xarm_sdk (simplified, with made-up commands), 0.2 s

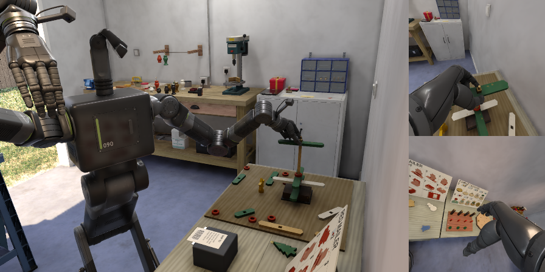R 439 -262 603, 0 0 -100, 100 0 0, 96, tips 15 -12 123, 21 106 124, 4 106 125, -13 107 122, -28 104 102. L 343 669 266, 53 31 -79, 50 -86 0, 13, tips 15 -27 124, 15 -65 125, 7 -45 64, -10 -42 56, -22 -41 51. Base. Camera 1117 -381 739, -77 55 -33, 60 80 -4
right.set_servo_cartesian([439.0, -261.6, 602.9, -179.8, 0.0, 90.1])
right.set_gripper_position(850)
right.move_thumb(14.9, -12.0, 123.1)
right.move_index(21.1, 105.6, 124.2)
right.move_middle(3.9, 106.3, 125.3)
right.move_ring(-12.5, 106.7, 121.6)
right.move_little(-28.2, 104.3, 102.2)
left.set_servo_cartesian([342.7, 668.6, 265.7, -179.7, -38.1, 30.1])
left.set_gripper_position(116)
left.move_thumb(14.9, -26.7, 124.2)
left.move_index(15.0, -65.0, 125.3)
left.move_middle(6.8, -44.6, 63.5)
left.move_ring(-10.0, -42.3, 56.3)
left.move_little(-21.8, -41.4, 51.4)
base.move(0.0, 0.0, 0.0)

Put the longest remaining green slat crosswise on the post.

right.set_servo_cartesian([439.2, -261.6, 602.9, -179.8, 0.0, 90.1])
left.set_servo_cartesian([342.6, 668.5, 228.5, -179.7, -38.1, 30.1])
left.set_gripper_position(0)
left.move_thumb(15.3, -34.5, 122.3)
left.move_index(16.2, -56.7, 123.2)
left.move_middle(6.8, -44.7, 63.5)
left.move_ring(-10.5, -41.9, 56.7)
left.move_little(-21.4, -41.4, 51.4)
